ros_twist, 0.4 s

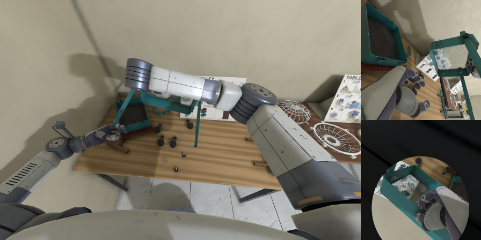R 595 85 396, 98 -20 -6, -6 2 -100, 0, tips 18 42 122, 26 55 126, 6 51 124, -10 43 56, -22 41 51. L 420 305 219, 0 -100 1, -94 0 34, 34, tips 15 -22 125, 24 -71 125, 6 -72 126, -10 -40 66, -21 -39 60. Base. Head 5 49. Camera 129 7 677, 65 5 -76, 8 -100 0

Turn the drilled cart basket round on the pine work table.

right_twist: {linear: {x: 0.001, y: 0.001, z: 0.001}, angular: {x: 0.00, y: 0.01, z: 0.00}}
right_gripper: {position: 0.000}
right_thumb: {thumb_x: 0.000, thumb_y: 0.000, thumb_z: 0.000}
right_index: {index_x: 0.000, index_y: 0.000, index_z: 0.000}
right_middle: {middle_x: -0.001, middle_y: 0.004, middle_z: 0.002}
right_ring: {ring_x: 0.000, ring_y: 0.000, ring_z: 0.000}
right_little: {little_x: 0.000, little_y: 0.000, little_z: 0.000}
left_twist: {linear: {x: 0.000, y: -0.003, z: -0.003}, angular: {x: 0.01, y: 0.01, z: -0.01}}
left_gripper: {position: 0.033}
left_thumb: {thumb_x: -0.001, thumb_y: -0.004, thumb_z: -0.001}
left_index: {index_x: 0.000, index_y: 0.000, index_z: 0.000}
left_middle: {middle_x: 0.000, middle_y: 0.003, middle_z: -0.001}
left_ring: {ring_x: 0.000, ring_y: 0.000, ring_z: 0.000}
left_little: {little_x: 0.000, little_y: 0.000, little_z: 0.000}
cmd_vel: {linear: {x: 0.000, y: 0.000}, angular: {z: 0.000}}
head: {pan: 0.00, tilt: 0.00}
